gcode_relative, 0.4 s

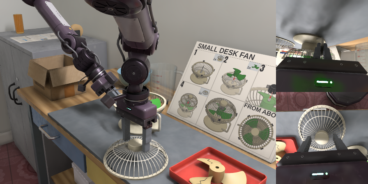R 436 -205 70, 0 0 -100, -29 96 0, 69. L 513 72 62, 50 -50 -71, 70 71 -1, 8. Base. Camera 141 -818 483, 41 84 -36, 90 -44 0

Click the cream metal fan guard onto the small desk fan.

T1 G91 G1 X0.0 Y0.0 Z0.3 A0.0 B0.1 C0.0 S31.7
T2 G91 G1 X0.0 Y0.0 Z0.0 A0.0 B0.0 C0.0 S0.4
